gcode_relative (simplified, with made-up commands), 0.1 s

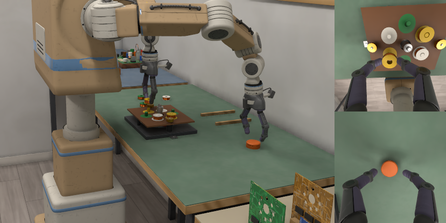R 522 -293 47, 13 1 -99, 9 -100 0, 59, tips 0 -38 146, 0 37 146. L 276 50 99, 0 0 -100, 0 -100 0, 29, tips 0 22 145, 0 -24 146. Base. Camera -310 -1436 543, 39 87 -30, 92 -40 3

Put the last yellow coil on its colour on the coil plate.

T1 G91 G1 X0.0 Y0.0 Z0.0 A0.0 B0.0 C0.0 S59.2
T2 G91 G1 X-0.9 Y0.1 Z-4.3 A0.0 B0.0 C0.0 S14.5
